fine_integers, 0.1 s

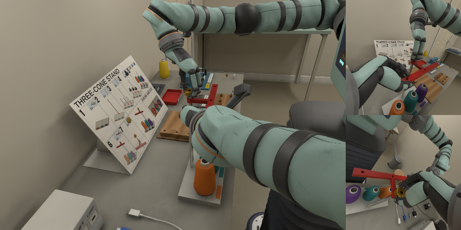R 460 109 302, -1 0 -100, -74 67 0, 22, tips 13 22 104, 20 57 105, 5 56 105. L 403 189 282, -21 -79 -57, -97 25 0, 11, tips 12 -24 105, 20 -48 105, 5 -49 105. Base. Camera 325 627 587, 28 -78 -55, -95 -29 -7
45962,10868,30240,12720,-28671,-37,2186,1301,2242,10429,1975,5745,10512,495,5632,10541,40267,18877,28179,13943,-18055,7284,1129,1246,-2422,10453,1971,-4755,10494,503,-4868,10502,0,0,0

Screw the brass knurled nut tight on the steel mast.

45906,10841,30192,8340,-30225,-33,620,1389,3299,10149,1964,5162,10425,511,4948,10347,40265,18913,28160,13936,-18055,7268,0,1296,-3218,10256,1910,-4482,10403,465,-4433,10317,-2,9,2
